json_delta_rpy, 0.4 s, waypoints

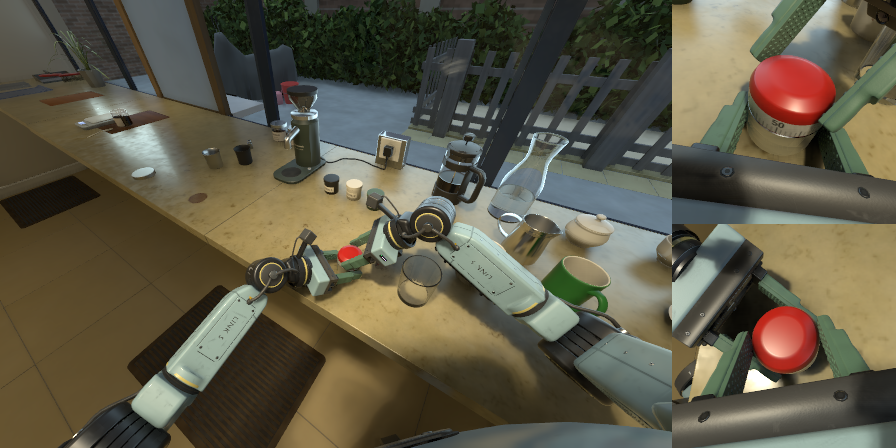R 453 -133 60, 35 60 -72, 86 -51 0, 61. L 454 -129 19, 23 -90 -37, -97 -25 0, 61. Camera 103 -18 488, 72 -16 -67, -21 -98 0

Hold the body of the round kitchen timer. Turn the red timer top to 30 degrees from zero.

{"right": {"position": {"x": -0.3, "y": -0.3, "z": -0.2}, "rotation": {"roll": 0.3, "pitch": 0.0, "yaw": 1.5}, "grip": 0.46}, "left": {"position": {"x": -0.4, "y": -0.1, "z": -0.2}, "rotation": {"roll": 0.1, "pitch": 0.0, "yaw": -0.1}, "grip": 0.46}}
